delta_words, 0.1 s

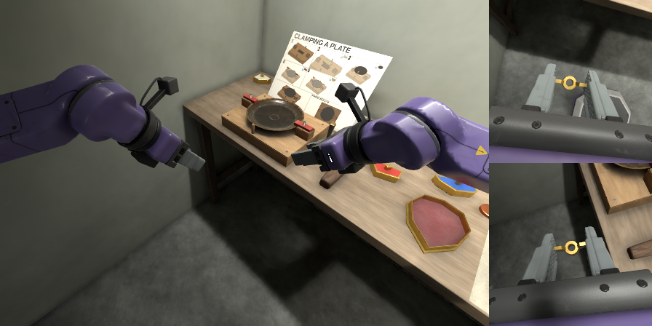R 133 327 345, -42 71 57, 80 -1 60, 39. L -115 327 332, 37 85 39, 73 0 -68, 39. Base. Head 3 46. Camera 552, 0 72 70, 100 0 0

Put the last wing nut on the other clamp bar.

R right 1 tipaway 0 close 9 L right 1 close 8 B562498466
